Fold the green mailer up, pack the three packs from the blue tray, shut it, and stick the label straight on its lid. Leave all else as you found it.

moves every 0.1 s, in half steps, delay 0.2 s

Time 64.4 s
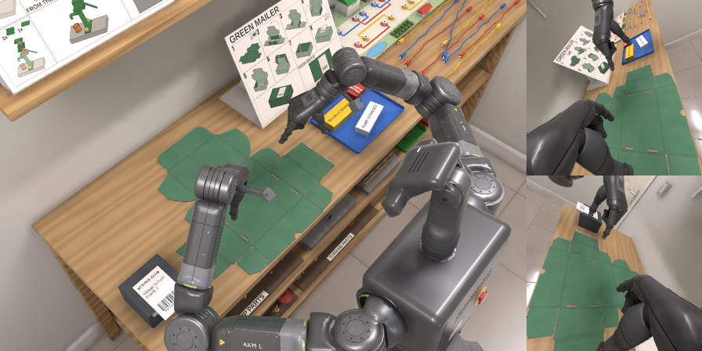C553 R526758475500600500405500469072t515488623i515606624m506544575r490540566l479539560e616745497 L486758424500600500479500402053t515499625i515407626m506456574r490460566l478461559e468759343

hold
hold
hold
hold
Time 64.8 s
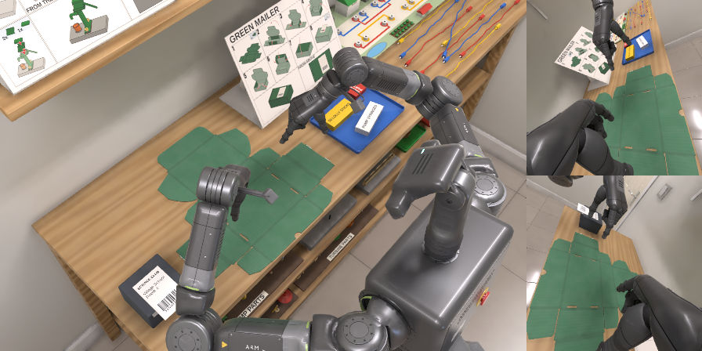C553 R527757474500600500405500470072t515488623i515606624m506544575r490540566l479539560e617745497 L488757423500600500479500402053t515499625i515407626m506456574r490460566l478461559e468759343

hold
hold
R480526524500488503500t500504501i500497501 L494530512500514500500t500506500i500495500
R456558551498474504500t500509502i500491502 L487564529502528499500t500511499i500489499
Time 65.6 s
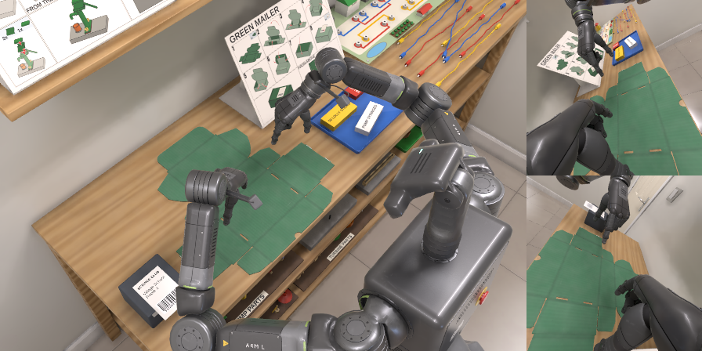C553 R515773488497600497414496450050t515502624i516591625m506544575r490540566l479539560e609753495 L484774431501600500456501410069t515510624i515396624m506456574r490460566l478461559e470767346

R453582556498466507500t500512483i500489484 L490588523503536500500
R463584546498468507500i500497492 L493584516503532500500
R480560526499480506500i500497496 L498558507502522499500
R492524509t499501500i500499499 L501522502
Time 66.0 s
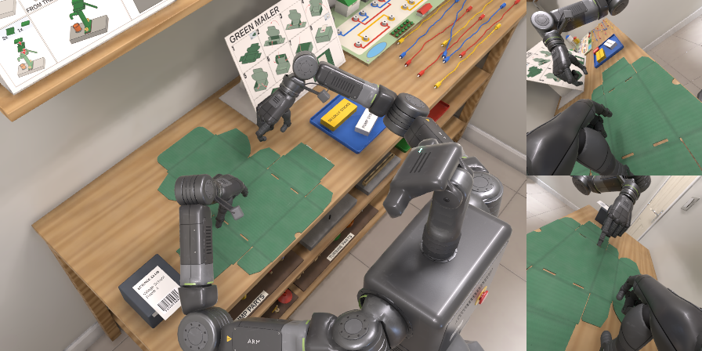C553 R506789498494600493427491432031t516515608i516579609m506544575r490540566l479539560e595758491 L482791436501600501437501422069t515510624i515396624m506456574r490460566l478461559e474774349

Rt500506500i501493497m500500497r500500498l500501498
Rt501501500i500499500m500500499r500500499l501500500
Rt501506498i500496499m500500498r500500498l501500499 L500498497
Rt501498499i500502501m500500502r500500501l500500501
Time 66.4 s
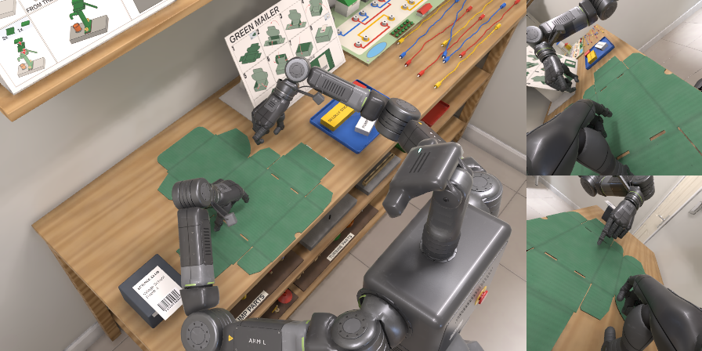C553 R506790499493600494428491431025t515519608i516574607m506544573r490540565l479539558e593759490 L482792436501600501435502424069t515510624i515396624m506456574r490460566l478461559e474775349

R502498499t500498499i500502500l500500501
hold
hold
hold
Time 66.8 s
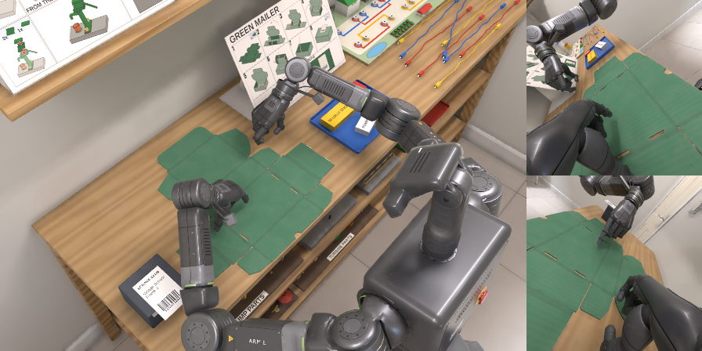C553 R506790499494600494428491431028t516517607i516577607m506544575r490540566l479539560e593759490 L482793436501600501436502424069t515510624i515396624m506456574r490460566l478461559e474775349

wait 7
Le496490498
Le486470489
Le476452480
Le475444479
Le478444482
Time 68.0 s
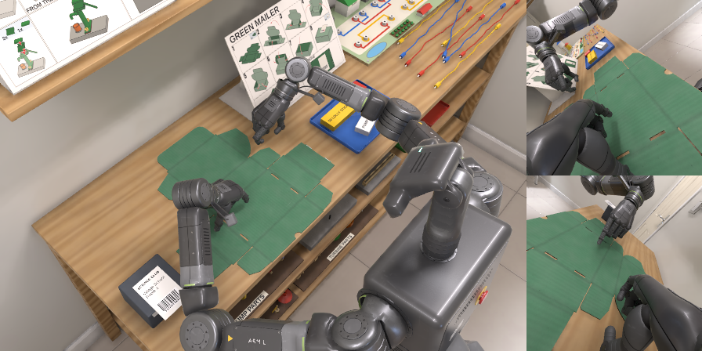C553 R506790499493600494428491431028t516517607i516577607m506544575r490540566l479539560e593758490 L482793436501600501435502424069t515510624i515396624m506456574r490460566l478461559e472770347

L502496499e480442485
Le483442488
Le487442490
Le489442493
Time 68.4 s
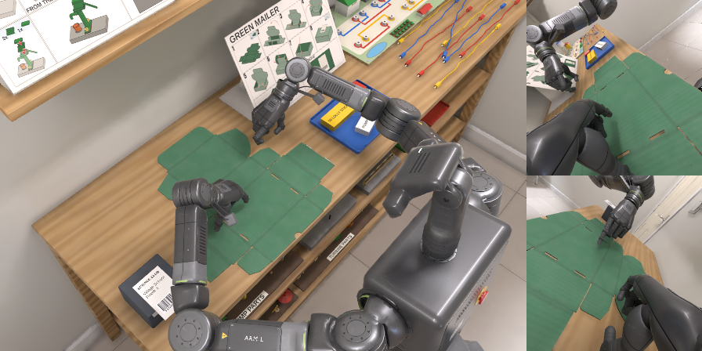C553 R506790499494600494428491431028t516517607i516577607m506544575r490540566l479539560e593759490 L482793436501600501436501424069t515510624i515396624m506456574r490460566l478461559e468759343

Le492444496
Le494448499
hold
hold
